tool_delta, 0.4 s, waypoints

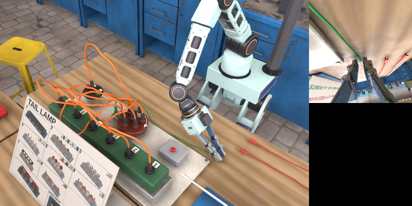R 258 880 678, 56 71 -43, 61 0 80, 16. Base. Camera 905, 2 68 73, 100 -2 0

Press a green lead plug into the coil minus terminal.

R503500497500500500509 B500500500
